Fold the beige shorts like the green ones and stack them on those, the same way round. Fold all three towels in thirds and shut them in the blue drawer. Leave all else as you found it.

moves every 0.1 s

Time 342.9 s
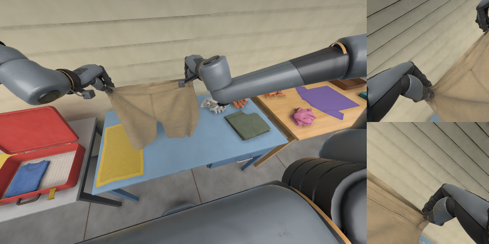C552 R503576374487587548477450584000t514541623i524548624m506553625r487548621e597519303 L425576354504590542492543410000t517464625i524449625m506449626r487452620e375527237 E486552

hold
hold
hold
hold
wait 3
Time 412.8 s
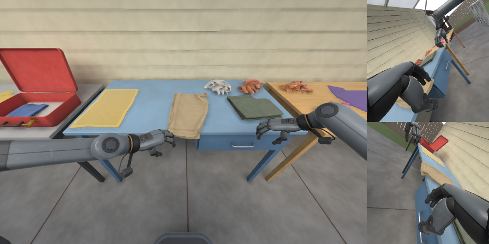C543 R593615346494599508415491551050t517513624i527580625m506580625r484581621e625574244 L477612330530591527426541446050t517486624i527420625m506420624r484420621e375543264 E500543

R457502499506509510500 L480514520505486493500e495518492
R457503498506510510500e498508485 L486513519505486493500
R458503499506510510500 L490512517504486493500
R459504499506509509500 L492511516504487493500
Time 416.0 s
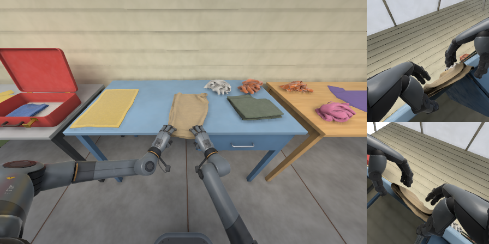C543 R512634367468557576478418553065t516506624i527588625m506588625r484588621e555630232 L480635367530558576480582446058t517490624i527416625m506416624r484416621e391584284 E500543

R500500510 L500500511
R500499509 L500500510
R500499507 L500501509
R500498505 L500500506
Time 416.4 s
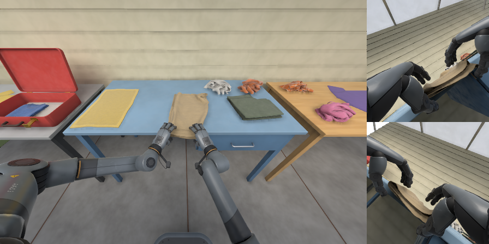C543 R512634370468557576478418553065t516506624i527588625m506588625r484588621e554630236 L480635371530558576480582446058t517490624i527416625m506416624r484416621e393584285 E500543

R500499503 L500500503
hold
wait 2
Rt500505500i500496500m500495500r501494500 Lt500495500i500505500m500505500r500505500
R500499500
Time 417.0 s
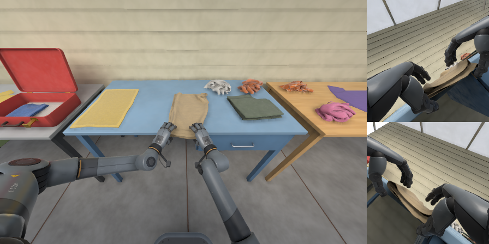C543 R512634371469557576478418553064t517506624i527587625m506587625r484587621e554630236 L480635371530558576480582446056t517490624i527417625m506417624r484417621e393584285 E500543

Rm500495500 Li500505500m500505500r500505500
Rt500504500i500496500m500495500r500495500 Lt500496500i500505500m500505500r500505500
Rt500504500i500496500m500495500r500495500 Lt500496500i500505500m500505500r500505500
Ri500496500m500495500r500495500 Li500505500m500505500r500505500
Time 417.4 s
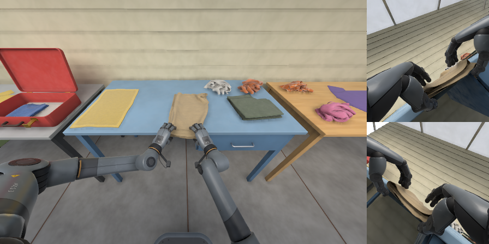C543 R512634371469557576478418553052t517512624i527582625m506580625r484580621e554630236 L480635371530558576480582446044t517484624i526424625m506424624r485424621e393584285 E500543

Rt500504500i500495500m500495500r500495500 Lt500496500i500505500m500505500r500505500
Rt500504500i500495500m500495500r500495500 Lt500495500i500505500m500505500r500505500
Rt500504500i500495500m500495500r500495500 Li500505500m500505500r500504500
Rt500504500i499494500m500495500r500495500 Lt500495500i500505500m500505500r500504500
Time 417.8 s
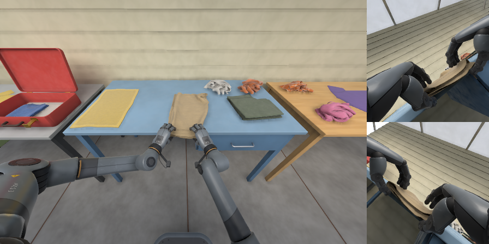C543 R512634371469557576478418553042t517516624i526576625m506574625r485574621e554630236 L480635371530558576480582446033t517479624i526430625m506430624r485430621e393584285 E500543

Rt500504500i499494500m500495500r500496500 Lt500495500i500505500m500505500r500504500
Rt500505500i499494500m500495500r500496500 Lt500495500i500505500m500505500r500504500
Rt500505500i499494500m500495500r500496500 Lt500494500i500505500m500505500r500504500
Rt500505500i499494500m500495500r500496500 Lt500495500i500505500m500505500r500504500
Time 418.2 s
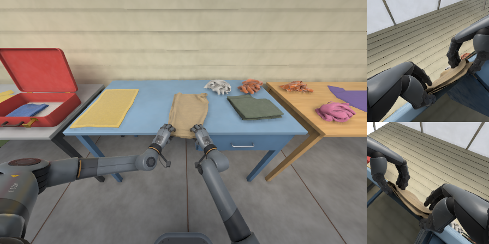C543 R512634371469557576478418553031t517521624i525569625m506568625r485569621e554630236 L480635371530558576480582446021t517474624i525436625m506436624r486434621e393584285 E500543

Rt500505500i499494500m500495500r500496500 Lt500494500i500505500m500505500r500504500
Rt500505500i499493500m500495500r500496500 Lt500494500i500505500m500505500r500504500
Rt500506500i499493500m500495500r500496500 Lt500494500i500505500m500505500r500504500
Rt500506500i499493500m500494500r500495500 Lt500494500i499505500m500505500r500504500
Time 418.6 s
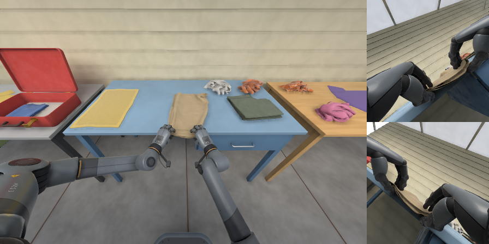C543 R512634371469557576478418553018t517527624i525561625m506562625r486564621e554630236 L480635371530558576480582446009t517467624i525441625m506441625r486439621e393584285 E500543

Rt500506500i499493500m500494500r500495500 Lt500494500i499506500m500506500r500504500
Rt500506499i499492499m500494499r500495500 Lt500493499i499507499m500506499r500504500
Rt500506500i499492499m500494500r500495500 Lt500492499i499508499m500507499r500505500
Rt500506499i499492498m500493499r500495500 Lt500496499m500503499r500505500
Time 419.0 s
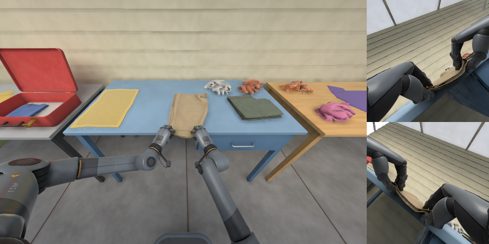C543 R512634371468557576478418553007t517532624i524555626m506557625r486559621e554630237 L480635371530557576480582446004t517465625i524444626m506444626r487444621e393584286 E500543

Rt500506500m500493499r500495500 Lt501485495i499510496m500506497r501509500
Rt500503500i500496499m500492499r500495500 Lt503473490i499517493m500510495
Rt501508498i500494498m500496498r501492500 Lt504465485i498521491m500513494
Rt502521493i499487495m500492496r501492500 Li498521491r501507497
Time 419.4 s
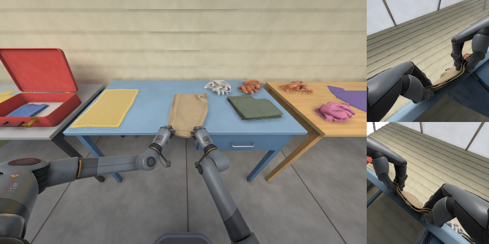C543 R512633371468557576478418553005t516532625i524552626m506554627r487553622e554630237 L480634372530557577480582447001t517462624i524445626m506444626r487449622e393584286 E500543

Rt504531488i498481492m500489494
Rt504532486i498480491m500488494
hold
R501502501
L500503501
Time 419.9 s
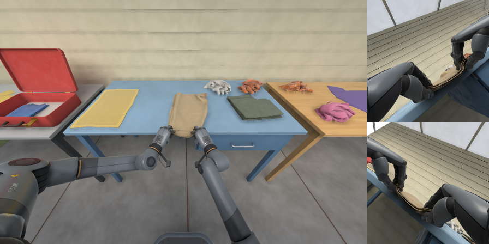C543 R512633371468557576478418552001t516535624i524552625m506553626r487549622e554630237 L480634372530557577479582447001t516462624i524445626m506445626r487452621e393584286 E500543

hold
R500502501i498480491 L500502501
R500501501
hold
R501501501 L499502501500500500500
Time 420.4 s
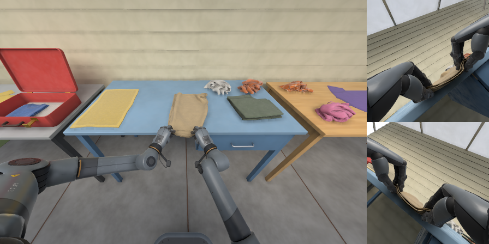C543 R512633371468557576478418553001t516535624i524551625m506553626r487549622e554630237 L480634372530557576479582447001t516462624i524445626m506445626r487452621e393584286 E500543

hold
R501501501
R500500501
L500502501
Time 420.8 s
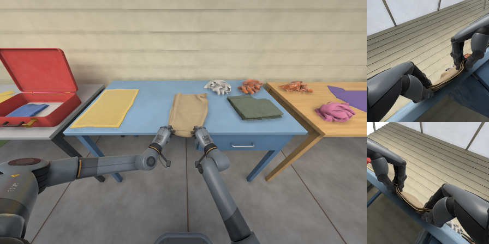C543 R512632371468557576478418553001t516535624i524551625m506553626r487549622e554630237 L480634372530557577479582447001t516462624i524445626m506445626r487452621e393584286 E500543

R500500501r500499499
R501500501
hold
R500500501
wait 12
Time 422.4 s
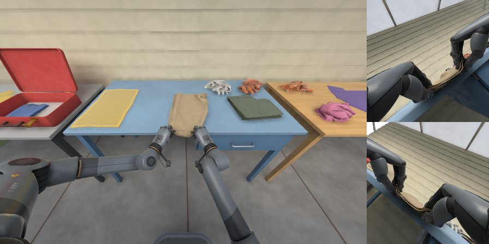C543 R512632371468557576478418553001t516535624i524551625m506553626r487549622e554630237 L480634372530557577479582447001t516462624i524445626m506445626r487452621e393584286 E500543

R500496500499500500500 L500497499498500500500
R500490498498500499500 L500490498497500501500
R500483495497500499500t504531486 L500482496497500502500e492486499
R500477493496500498500 L500476493496500502500e490482498
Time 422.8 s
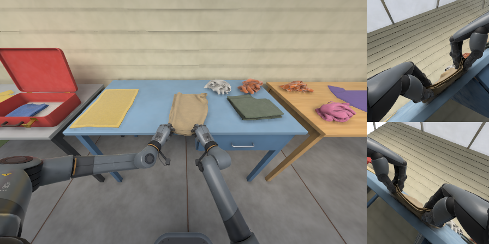C543 R512627369469560573477420556001t516535624i524551625m506553626r487548621e553630236 L481629370529561574478579443000t516462624i524445626m506445626r488454620e391581285 E500543

R501475492495500498500 L500474491495500502500e489482496
R501475492495500498500 L500475492495500502500e490483496
R501475493494500498500e504501505 L501474493495500502500e491481497
R501474493494500497500e512501510 L501473493494500502500
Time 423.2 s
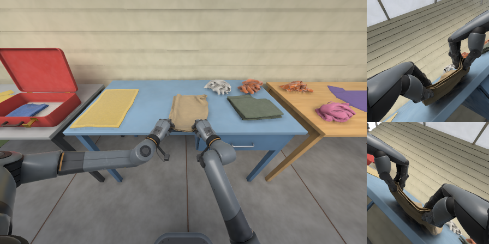C543 R512616366471567568474426562001t516535624i524551625m506553626r487548621e552630237 L481618367527568569476574437000t516462624i524445626m506445626r488455619e387573283 E500543

R501474493494500497500e515500512 L501474492494500503500
R501474492494500497500e517499515 L501475491494500503500
R501475492494500497500e520498518 L500475491494500503500
R501474492493500498500e521497522 L501475491494500503500
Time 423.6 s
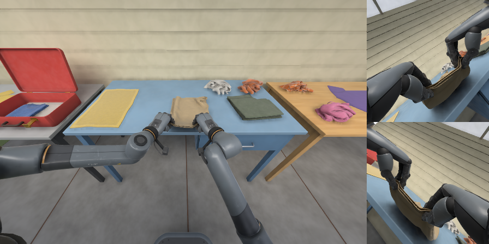C543 R513606363474574562471433569001t516535624i524551625m506553626r487548621e559630243 L481607363524575562473566430000t516462624i524445626m506445626r488455619e384564283 E500543

R501474492493500498500e522496524 L501475492494500503500
R501474491494500497500e521494526 L501475491494500503500
R501475490494499497500e514494525 L501475490493500502500
R502475490493499497500 L501475489493500503500
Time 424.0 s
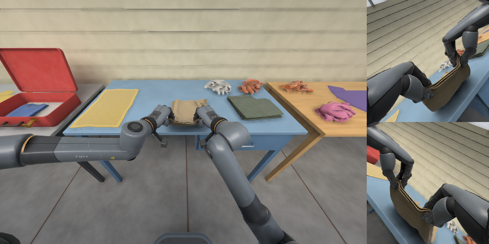C543 R513595358477581554469441575001t516535624i524551625m506553626r487548621e567627253 L482597359522582554471558424000t516462624i524445626m506445626r488455619e383554281 E500543

R501476490493500497500 L501476489494500503500
R501475489493500497500 L501476489494500503500
R501476489493500497500 L501476489493500503500
R501477489493500497500 L501477489493500503500
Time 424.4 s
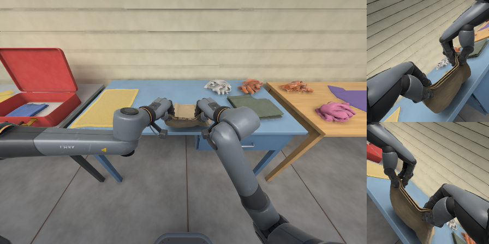C543 R514585353481587545467451580001t516535624i524551625m506553626r487548621e566624264 L482587354518587545469549419000t516462624i524445626m506445626r488455619e382544279 E500543

R502480491494500497500 L501481490495500503500
R502485493496499498500 L500487493496500502500
R501493496497499498500 L499493497
R500498499499500499500
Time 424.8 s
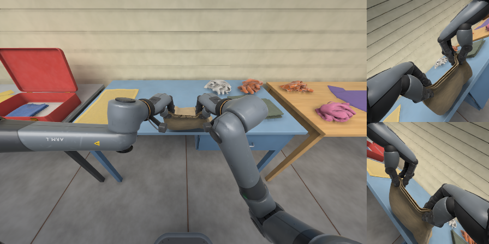C543 R514580351483590540465456583000t516535624i524551625m506553626r487548621e564621272 L483582351517590541468544416000t516462624i524445626m506445626r488455619e382539278 E500543

L499500500
hold
hold
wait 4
Le499510501
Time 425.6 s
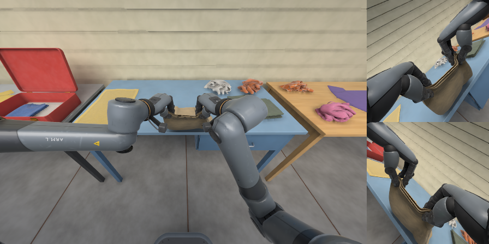C543 R514580351483590541466456583000t516535624i524551625m506553626r487548621e564621272 L483582351517590541468544416000t516462624i524445626m506445626r488455619e382539278 E500543

Le499517502
Le497518501
R501500499 L501500499500500501500e500523504
R501499496499500499500 L503499496500501501500e499541505
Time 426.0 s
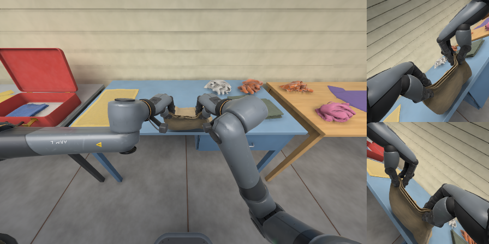C543 R514581350483590540466456583000t516535624i524551625m506553626r487548621e564621272 L483582351516590540467543416000t516462624i524445626m506445626r488455619e382547279 E500543

R500498493 L505498492500501501500e505565506
R499498492499500499500 L508497490501502501500e520594507
R499498491 L498496493500499500500e537612499
R500498492498500500500 L491497496499497500500e542594492
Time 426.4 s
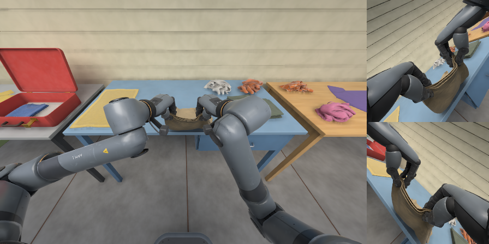C543 R514580347484591539465458584000t515535624i524551625m506553626r487548621e564621272 L484581347516591538466542416000t516462624i524445626m506445626r488455619e389584280 E500543

R499498492498499500500 L493498494e541563492
R499497490498499499500 L499497491500499501500e553557493
R500497487498500498500e494500500 L500496489499499501500e572558490
R501497486e482503496 L500497488498499502500e578549487
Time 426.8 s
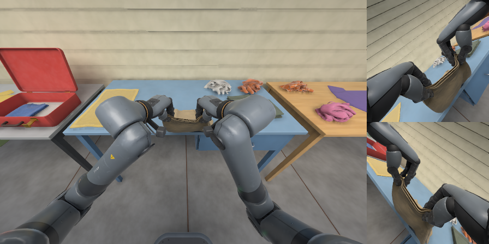C543 R514579342485592536464461585000t515535624i524551625m506553626r487548621e563621273 L483580343515592537467540415000t516462624i524445626m506445626r488455619e413612276 E500543

R500498488498500499500e468506492 L500498488498499502500e566530488
R499498491e463505492 L500498490e549517490
R499499495e476502495 L499498495e526507495
hold
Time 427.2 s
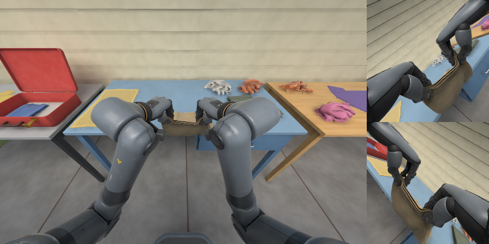C543 R514579339485592535464462585000t515535624i524551625m506553626r487548621e550623270 L483580339514593535466538414000t516462624i524445626m506445626r488455619e435621272 E500543

hold
hold
hold
hold
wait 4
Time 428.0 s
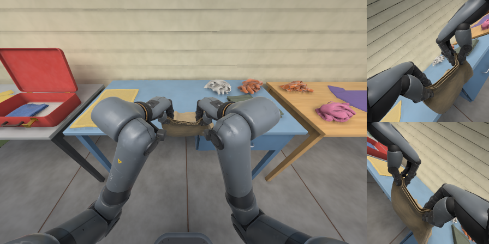C543 R514579339485593535464462585000t515535624i524551625m506553626r487548621e550623269 L483580339514593535466538414000t516462624i524445626m506445626r488455619e435621272 E500543

B507500500
B521500500
B536500501
B546500501
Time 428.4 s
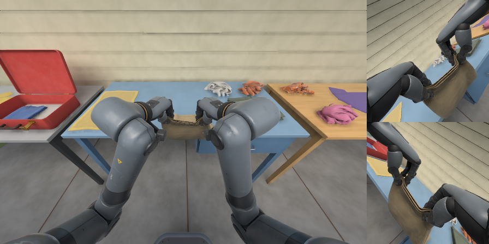C543 R514578339485592535464462585000t515535624i524551625m506553625r487548621e550623271 L483580340514592536466538414000t516462624i524445626m506445626r488455619e435621273 E500543

L500502505499500501500 B550500501
B546500501
L500498497500500500500 B534500501
B518500500
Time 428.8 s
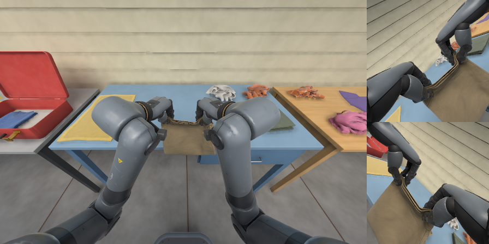C543 R514579338485593534464463586000t515535624i524551625m506553625r487548621e550623268 L483581339513593534466537413000t516462624i524445626m506445626r488455619e435621271 E500543

hold
hold
L500498498
hold
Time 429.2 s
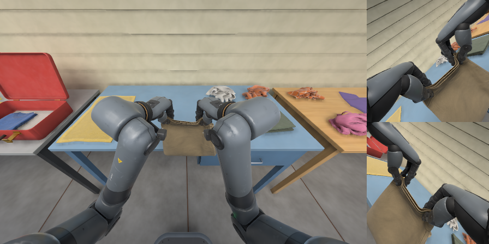C543 R514578339485592535464462585000t515535624i524551625m506552625r487548621e550623270 L483580340513593535466537414000t516462624i524445626m506445626r488455619e435621273 E500543

hold
hold
hold
R500499499 L500499499
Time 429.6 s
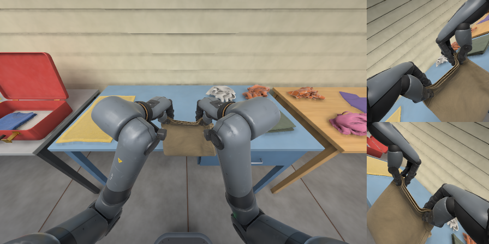C543 R514578339485593535464462585000t515535624i524551625m506552625r487548621e550623270 L483580339513593535466537413000t516462624i524445626m506445626r488455619e435621272 E500543

hold
R500500502 L500500502499500501500
R500501506498500499500e503496508 L501500506498500501500
R500501512495500498500e506492518 L501500513496500502500e495491515
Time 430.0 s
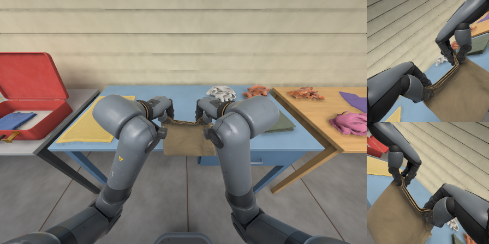C543 R513579340486593534464463586000t515535624i524551625m506552625r487548621e550623271 L483580340512593533466535413000t516462624i524445626m506445626r488455619e436620274 E500543

R500502521492500497500e509487527 L501502521493500503500e492485524
R499504527490500496500e511483530 L501503527490500504500e498483526
R500506528490500496500e514482528 L501505528490500504500e502484523
R501508526491500496500e516484523 L501506526492500503500e495485519
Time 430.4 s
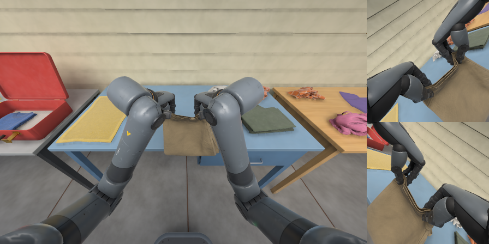C543 R513581349491597521463477590000t515535624i524551625m506552625r487548621e555616282 L484582350508598521465522409000t516462624i524445626m506445626r488455619e435614283 E500543

R500510523493500497500e517487517 L501509524494500503500e488487515
R499513522495500498500e519489512 L499512524494500502500e491490511
R499516522495500498500e518491509 L499516523495500502500
R501518521495500498500e511493506 L500517521496500502500
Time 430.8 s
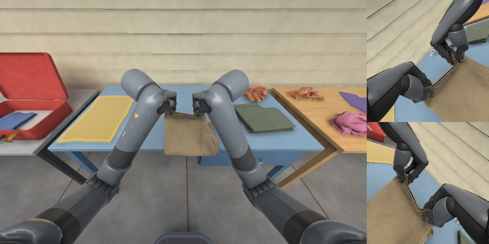C543 R513586359495599511462488592000t515535624i524551625m506552625r487548621e562611289 L483587360504599512464512408000t516462624i524445626m506445626r488455619e432609289 E500543

R501519519495500498500 L500519520495500502500
R500520518496500498500 L499519519495500502500
R499520518496500498500 L499519519496500502500
R500520519496500498500 L499519519496500502500
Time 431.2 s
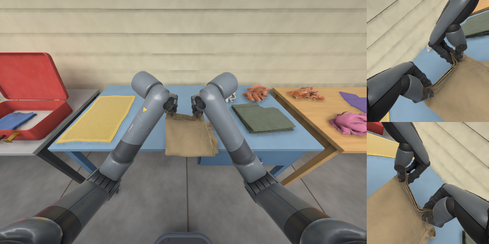C543 R513595367498600504462496592000t515535624i524551625m506552625r487548621e562609291 L483596368501600504463504407000t516462624i524445626m506445626r488455619e432607291 E500543

R500520519495500498500 L499519520496500502500
R500520519495500498500 L500519520496500502500
R500520518496500497500 L499519520496499502500
R500520518497500497500 L499519519496499502500
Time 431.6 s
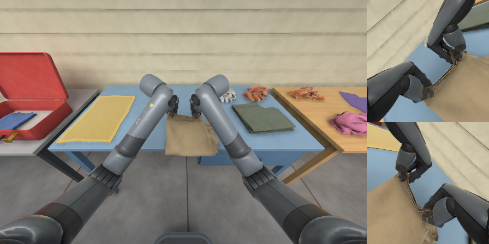C543 R512603375501600496462504592000t515535624i524551625m506552625r487548621e561606294 L483604376498600497464496407000t516462624i524445626m506445626r488455619e434605293 E500543

R500520519496500498500 L499519519496500502500
R500520519496500498500 L499520519496500502500
R501521518496500498500 L499520519496500502500
R501521517496500498500 L499520519496500501500
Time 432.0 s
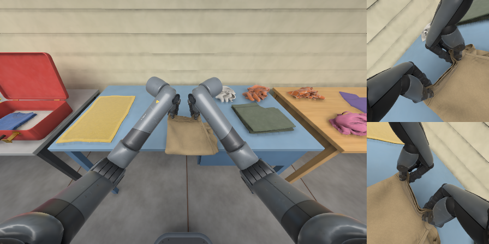C543 R512612383504599490462511592000t515535624i524551625m506552625r487548621e559603297 L483613384496599490464489407000t516462624i524445626m506445626r488455619e436601297 E500543

R500521517496500498500 L499520519497500501500
R500522517496500498500 L499520519497500502500
R500522517497500498500e499488510 L499521518497500502500
R501521517497500498500e502486510 L499520517497500502500
